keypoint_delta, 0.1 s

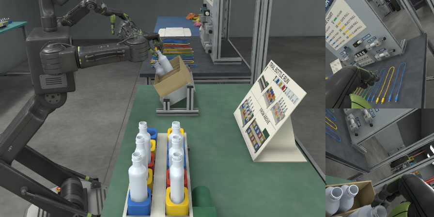R -31 403 1681, 50 86 -1, 63 -35 69, 15, tips 15 31 124, 24 60 126, 7 61 125, -10 40 59, -21 40 54. L -242 318 1934, 26 95 17, -79 31 -52, 96, tips 15 12 123, 21 -106 124, 4 -106 125, -13 -107 122, -28 -104 102. Base. Camera 654, -1 39 92, 100 2 0

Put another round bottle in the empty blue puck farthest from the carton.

R475457500509495510490506490t503520493i497489496m499490496r500501498l500501499 L500500500500500500500500500 B500500500
